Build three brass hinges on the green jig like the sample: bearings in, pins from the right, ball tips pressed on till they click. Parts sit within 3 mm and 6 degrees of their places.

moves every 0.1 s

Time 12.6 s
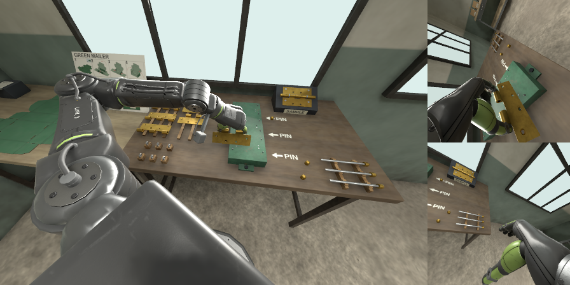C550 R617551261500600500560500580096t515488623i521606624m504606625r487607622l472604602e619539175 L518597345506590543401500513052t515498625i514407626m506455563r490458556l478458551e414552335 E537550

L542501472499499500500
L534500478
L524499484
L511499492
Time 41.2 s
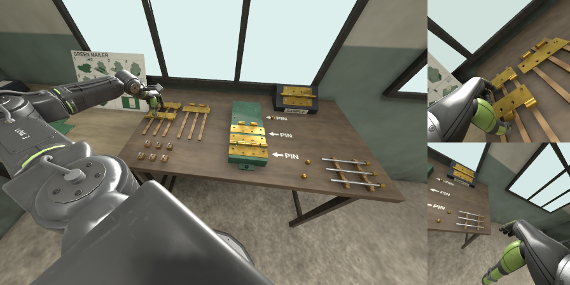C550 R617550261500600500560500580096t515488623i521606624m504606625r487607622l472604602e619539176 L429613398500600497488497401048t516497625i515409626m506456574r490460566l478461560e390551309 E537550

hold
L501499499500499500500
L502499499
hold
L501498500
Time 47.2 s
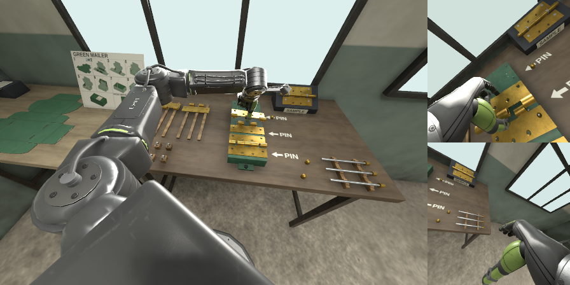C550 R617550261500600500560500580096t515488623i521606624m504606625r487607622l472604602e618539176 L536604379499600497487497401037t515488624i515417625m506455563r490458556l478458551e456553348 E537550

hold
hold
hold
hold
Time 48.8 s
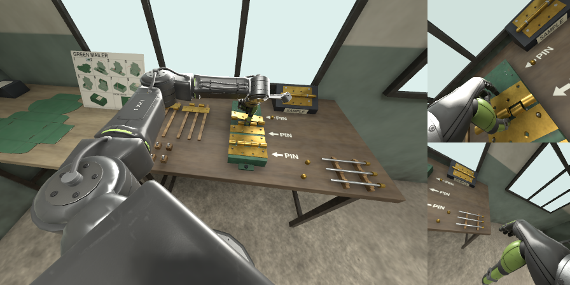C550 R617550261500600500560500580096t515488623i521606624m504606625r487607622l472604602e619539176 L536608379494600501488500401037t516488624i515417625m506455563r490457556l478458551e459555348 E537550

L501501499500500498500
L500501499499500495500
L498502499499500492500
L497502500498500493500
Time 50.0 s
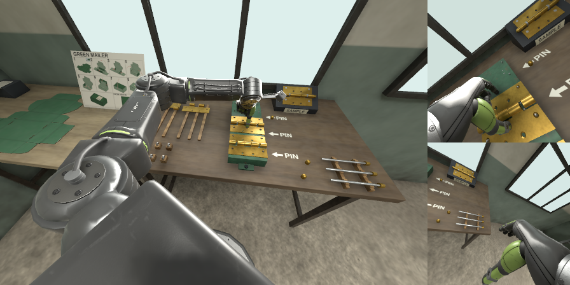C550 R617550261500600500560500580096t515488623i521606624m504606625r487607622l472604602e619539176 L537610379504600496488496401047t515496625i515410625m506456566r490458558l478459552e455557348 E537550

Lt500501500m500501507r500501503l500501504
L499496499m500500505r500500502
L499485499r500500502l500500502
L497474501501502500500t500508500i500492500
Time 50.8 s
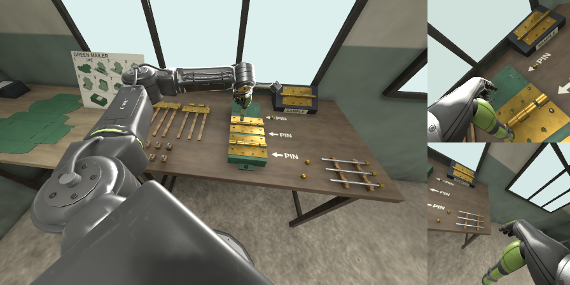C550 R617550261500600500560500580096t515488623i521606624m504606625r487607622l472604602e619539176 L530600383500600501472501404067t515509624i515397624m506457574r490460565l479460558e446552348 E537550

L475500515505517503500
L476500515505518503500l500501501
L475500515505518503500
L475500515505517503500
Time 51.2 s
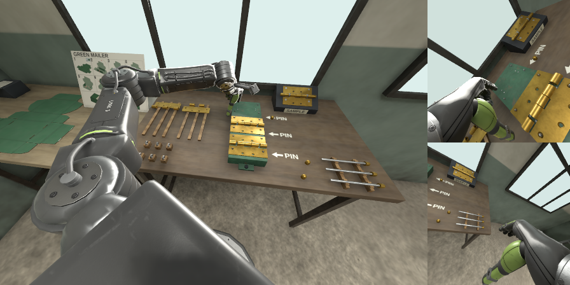C550 R617550261500600500560500580096t515488623i521606624m504606625r487607622l472604602e619539176 L520600390496600508448505415068t515510624i515397624m506457574r490460566l478461559e434553345 E537550

L475500514505517503500
L475500514505517503500
L475500515505517503500
L475500515505517503500
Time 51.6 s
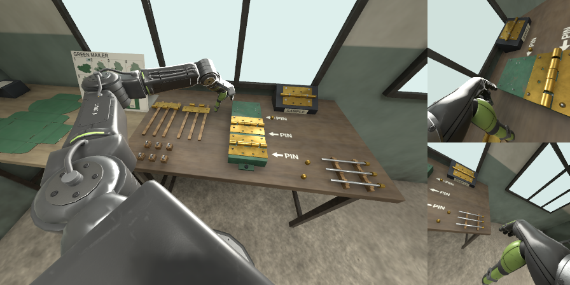C550 R617550261500600500560500580096t515488623i521606624m504606625r487607622l472604602e619539176 L509601397495599516428508431068t515510624i515397624m506457574r490460566l478461560e424553341 E537550

L475500514505518503500
L475501514506518504500
L475500515506517504500
L475500514505517503500
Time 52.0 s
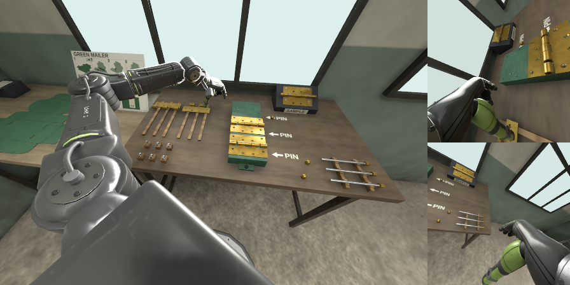C550 R617550261500600500560500580096t515488623i521606624m504606625r487607622l472604602e619539176 L499601404495597525412508453068t515510624i515397624m506457574r490460566l478461560e418554338 E537550

L475500514505518503500e491498495
L474501514506518504500
L475500514506518504500
L475500514505518504500
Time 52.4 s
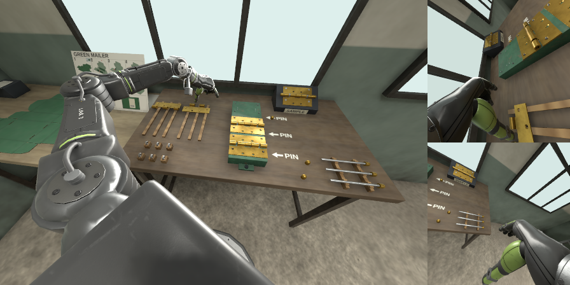C550 R617550261500600500560500580096t515488623i521606624m504606625r487607622l472604602e619539176 L488602410498594533403506478068t515510624i515397624m506457574r490460566l478461560e415554336 E537550

L475500515505517503500
L475502514505517503500
L476508513506517503500
L479514512505516503500
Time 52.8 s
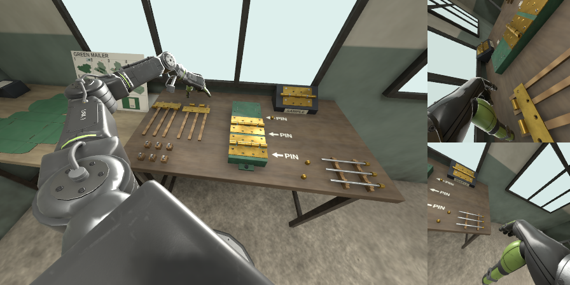C550 R617550261500600500560500580096t515488623i521606624m504606625r487607622l472604602e619539176 L477604417503592540400502503068t515510624i515397624m506457574r490460566l478461560e417556336 E537550

L487519507503510503500
L495520503
L499512500
hold
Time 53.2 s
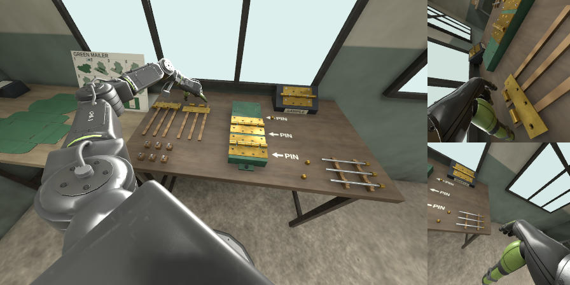C550 R617550261500600500560500580096t515488623i521606624m504606625r487607622l472604602e619539176 L474612419505591541401500512068t515510624i515397624m506457574r490460566l478461560e419559338 E537550

hold
hold
hold
hold
L501498498
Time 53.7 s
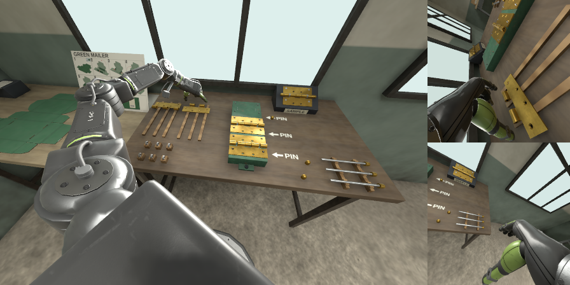C550 R617550261500600500560500580096t515488623i521606624m504606625r487607622l472604602e619539176 L474612419505591541401500512068t515510624i515397624m506457574r490460566l478461560e419559338 E537550

hold
hold
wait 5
L500507500501501499500
L499514500
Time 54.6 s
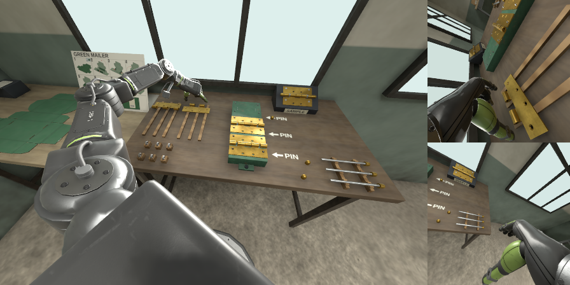C550 R617550261500600500560500580096t515488623i521606624m504606625r487607622l472604602e619539176 L474613419505591542401500513068t515510624i515397624m506457574r490460566l478461560e419559338 E537550

L499517500
L500514500
L500508499
hold
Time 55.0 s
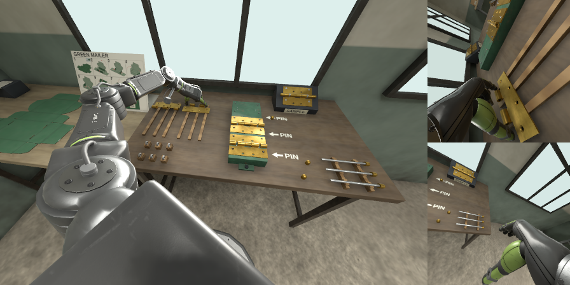C550 R617550261500600500560500580096t515488623i521606624m504606625r487607622l472604602e619539176 L474619420506591542401500513068t515510624i515397624m506457574r490460566l478461560e420562338 E537550

hold
Lt500492501i500508501
L500499499
Li500507500
Lt500495500i500499500
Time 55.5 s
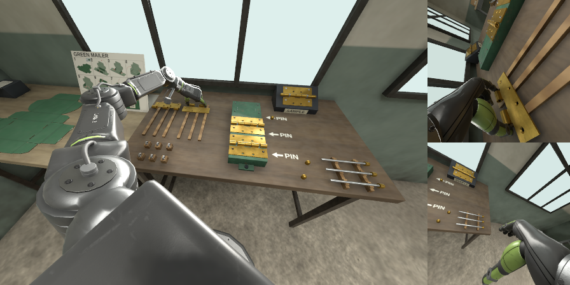C550 R617550261500600500560500580096t515488623i521606624m504606625r487607622l472604602e619539176 L474619420506591542401500513056t515502625i515404625m506457574r490460566l478461560e420562338 E537550

Lt500496500
Lt500496501i500507501
Lt501484501i501521501m500500497r500500498l501500498
Lt501472499i502533499r500500497
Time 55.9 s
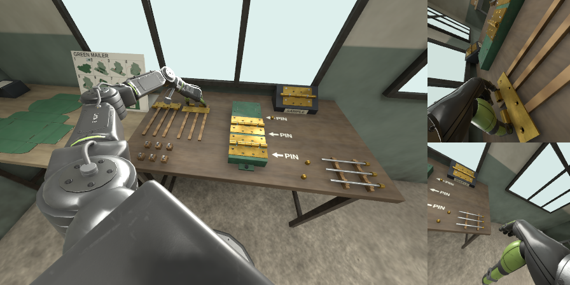C550 R617550261500600500560500580096t515488623i521606624m504606625r487607622l472604602e619539176 L474619420506591542401500513053t515500625i515406626m506457574r490460566l479461559e420562338 E537550

Lt502466498i502533498m500500497l501499497
Lt502465497i502533497m500500497r500500497
Lm500500497r500500497l501500498
Lt501467498m500500497r500500497l500500498
Lm500500497r500500497l500500498
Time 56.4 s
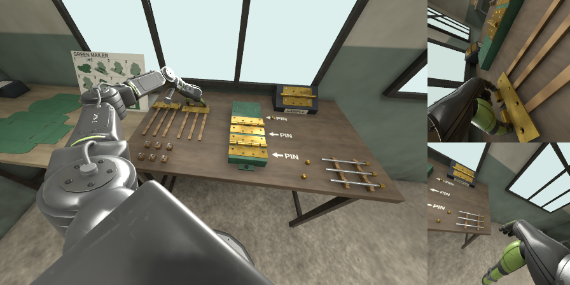C550 R617550261500600500560500580096t515488623i521606624m504606625r487607622l472604602e619539176 L474619420506591542401500513051t515499625i516408625m506457568r490460561l479460555e420562338 E537550

L500496499
L500485499m500500497r500499497l500499498e498492500
L500472499e496487499
L501459498
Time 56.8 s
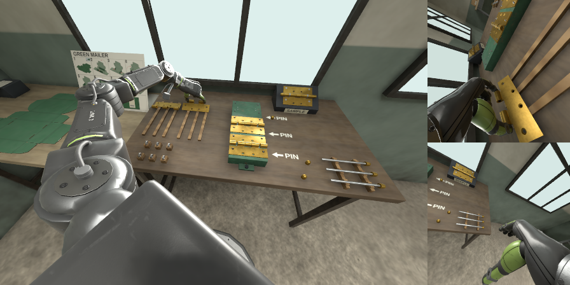C550 R617550261500600500560500580096t515488623i521606624m504606625r487607622l472604602e619539175 L474612420506590542401500513052t515499625i516408625m506457565r490459558l479459553e419559338 E537550

L505452496i501532498m500499498r499499498l500499498
L517455492
L531464488
L541479485t502467498m500499499r500498499
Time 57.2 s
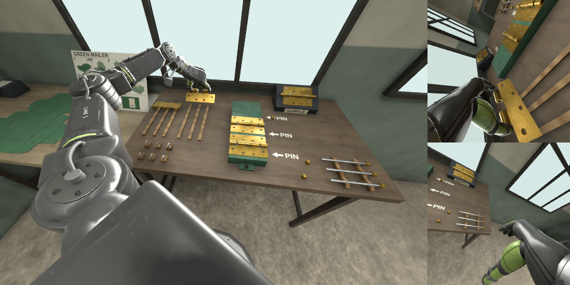C550 R617550261500600500560500580096t515488623i521606624m504606625r487607622l472604602e619539176 L483595417506590542401500513052t515499625i515408625m506456563r490458556l478458551e419554338 E537550

L547492483
L548499482e514497508
L549500481e517495509
L548500481
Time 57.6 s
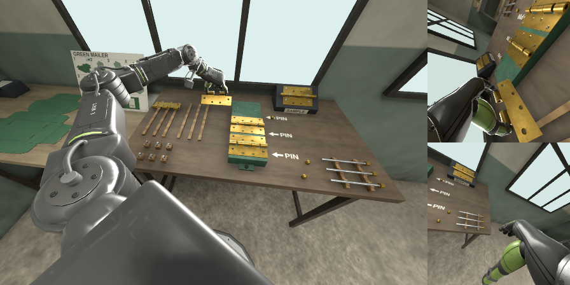C550 R617550261500600500560500580096t515488623i521606624m504606625r487607622l472604602e619539176 L504595409505591542401500513052t516499625i515408625m506455563r490457556l478458551e425552341 E537550

L548501482
L548501482
L548501482t500466498
L547500482
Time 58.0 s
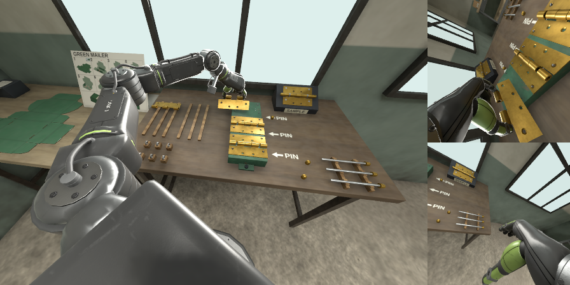C550 R617550261500600500560500580096t515488623i521606624m504606625r487607622l472604602e619539176 L525597402506590542401500513053t516499625i515408625m506455563r490457556l478458551e435553345 E537550

L544500483e530496508
L535500487500500500500e526496506
L524499491e519497503
L512498495
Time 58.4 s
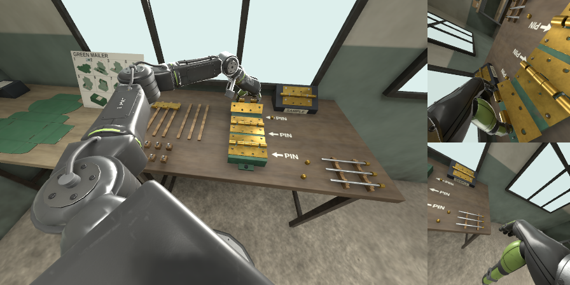C550 R617550261500600500560500580096t515488623i521606624m504606625r487607622l472604602e619539176 L539598398505591542401500513053t516499625i515408625m506455563r490457556l478458551e446552347 E537550

hold
Lt500467498i503532498
hold
hold
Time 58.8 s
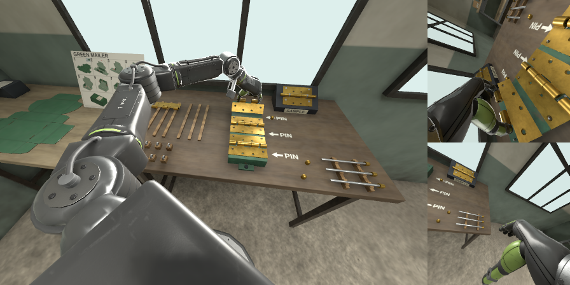C550 R617550261500600500560500580096t515488623i521606624m504606625r487607622l472604602e619539175 L539598397505590542401500513053t515499625i516408625m506455563r490457556l478458551e447551347 E537550

hold
L499499499
hold
hold
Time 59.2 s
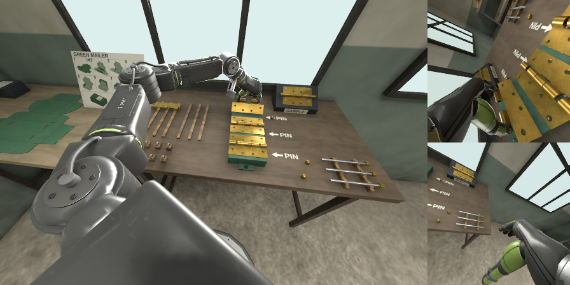C550 R617550261500600500560500580096t515488623i521606624m504606625r487607622l472604602e619539175 L539598397505590542401500513052t515499625i516408625m506455563r490457556l478458551e447552347 E537550

hold
L500507501
L501516503500499500500
L501517506
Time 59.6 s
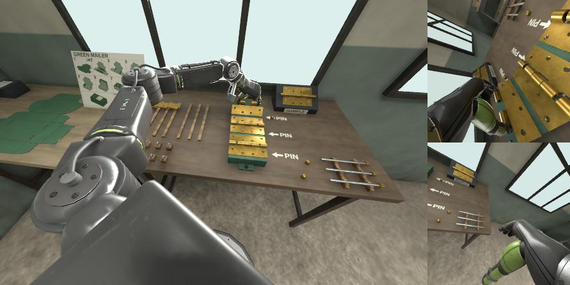C550 R617550261500600500560500580096t515488623i521606624m504606625r487607622l472604602e619539176 L540603399505590542401500512052t514499625i516408625m506455563r490457556l478458551e447553348 E537550

L501512509500499499500
L501511509
L501512507t503467498
L500513504
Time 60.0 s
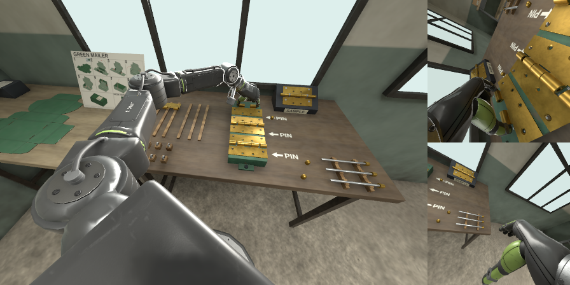C550 R617550261500600500560500580096t515488623i521606624m504606625r487607622l472604602e619539176 L540608402506591542401501512052t514499625i516408625m506455563r490457556l478458551e450557348 E537550

L499513502t502475499i500525499
L499508500t501492501i500508501
L499503499t499501500i500499500
L499500499t500503500i501497500
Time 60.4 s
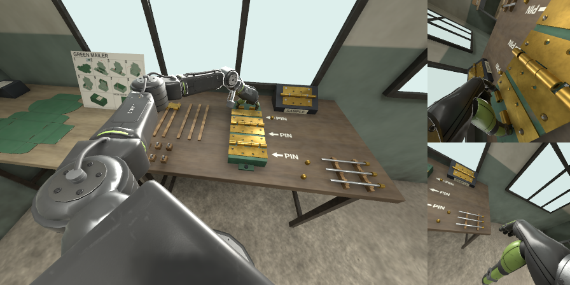C550 R617550261500600500560500580096t515488623i521606624m504606625r487607622l472604602e619539176 L540611403506590542401501512056t514501625i516406625m506455563r490457556l478458551e451559348 E537550

Lt500504500i501495500
Lt501508499i500491499m500501505r500502504l500501504
Lt501506499i499493499m500502507l500501503
Lt501503500i499497500m500502507r500502507l501502506
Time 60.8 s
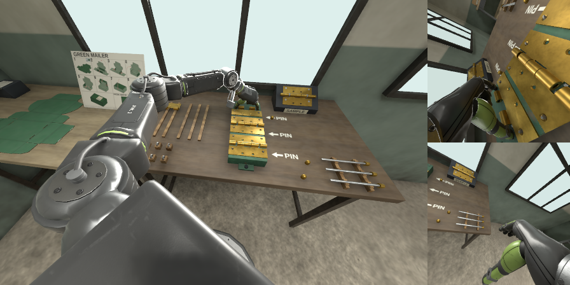C550 R617550261500600500560500580096t515488623i521606624m504606625r487607622l472604602e619539176 L540612403506591542401501512067t514508624i516397624m506457568r490459559l478460554e451559348 E537550

L499495499m500500506r500500504l500500503
L499483499m500500505r500500504l500500503
L495473500500498500500t500490501i499511501r500501504l500501503
L482473503498493499500t500495502i499507502r500501503e485485499
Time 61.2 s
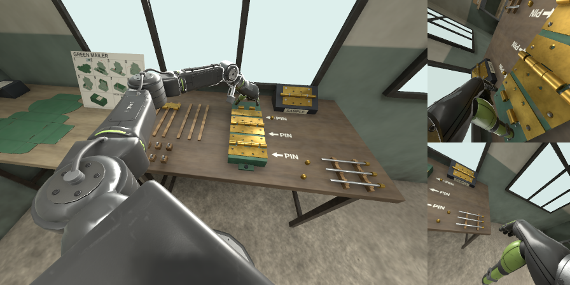C550 R617550261500600500560500580096t515488623i521606624m504606625r487607622l472604602e619539176 L539604403505591542400501509058t515503625i515404626m506457574r490460565l478461559e450556348 E537550

L468479505496487498500t500500499i500501500e474486497
L460489506495484497500t500499499i500502499e469493495
L457498507495483497500i500507499e468497493
L457501507496483497500t500495500
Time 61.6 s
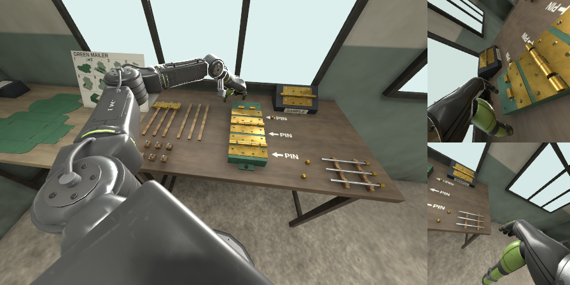C550 R617550261500600500560500580096t515488623i521606624m504606625r487607622l472604602e619540176 L521601406499593536401505485053t515501624i515409626m506457574r490460566l478461559e437552346 E537550

L458500507496483497500t500495500i500501499
L458500507495483497500t500488501i501508501m500500499
L457500507495483497500t500498500i501500500m500499500
L457500507495483497500i500499500
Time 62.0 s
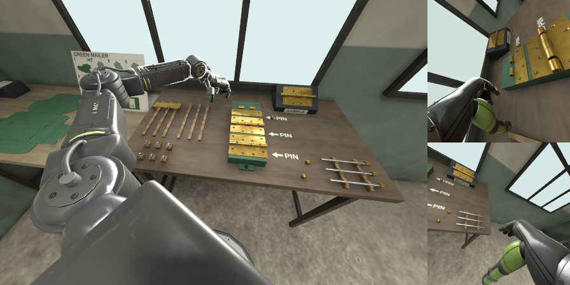C550 R617550261500600500560500580096t515488623i521606624m504606625r487607622l472604602e619539176 L503602409495596529409508460045t515494625i515413626m506456574r490460566l478461559e425552341 E537550

L457500507496483497500m500500501
L458500507496482497500t500501500
L458501507495482497500
L458501506495483497500
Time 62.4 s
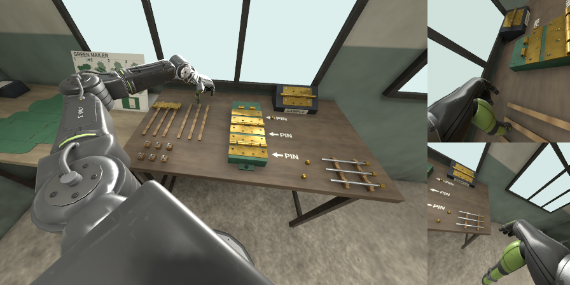C550 R617550261500600500560500580096t515488623i521606624m504606625r487607622l472604602e619539176 L485602412493598521423508437048t515497625i515410626m506457575r490460566l478461559e415552336 E537550

L457500506495483497500
L457500507496483497500
L457500507496483498500
L457500507495483498500
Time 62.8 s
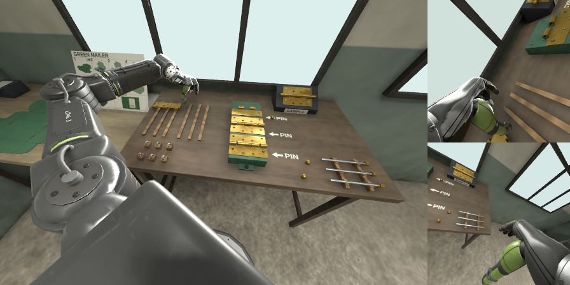C550 R617550261500600500560500580096t515488623i521606624m504606625r487607622l472604602e619539176 L466603415493599512442506419048t515496625i515410626m506457575r490460566l478461559e409553331 E537550

L458500507495483497500
L458500507496483497500
L457500507496483497500
L457500506495483497500
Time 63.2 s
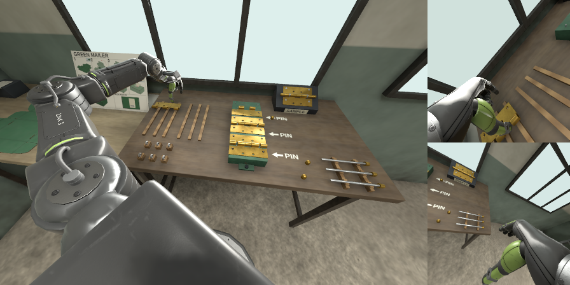C550 R617550261500600500560500580096t515488623i521606624m504606625r487607622l472604602e619539176 L448604418496600504465502406048t515496625i515410626m506457575r490460566l478461559e404552327 E537550

L458502506495483497500
L460508506496483498500
L466515505497486498500
L480520503498492499500
